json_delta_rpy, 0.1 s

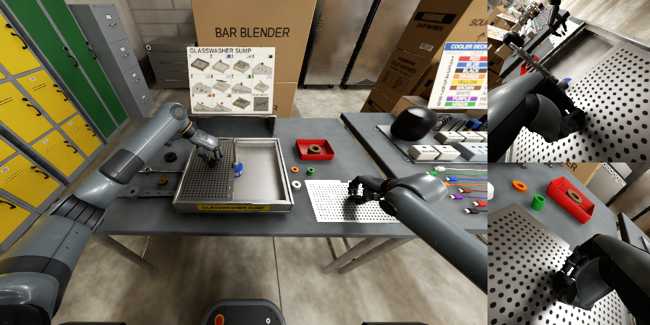R 479 -429 22, 1 0 -100, 100 -2 1, 27, tips 17 25 124, 25 69 124, 6 68 125, -13 40 67. L 592 129 97, 0 -1 -100, 2 100 -1, 8, tips 16 -35 123, 25 -59 124, 6 -59 124, -14 -43 56. Base. Head 0 45. Camera 131 0 553, 71 0 -71, 0 -100 0

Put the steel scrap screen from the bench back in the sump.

{"right": {"grip": 0.17}, "left": {"grip": 0.00, "thumb": {"thumb_x": -1.0, "thumb_y": 8.0, "thumb_z": 2.5}, "index": {"index_x": 0.5, "index_y": -5.6, "index_z": 2.0}, "middle": {"middle_x": 0.0, "middle_y": -4.0, "middle_z": 1.5}}}
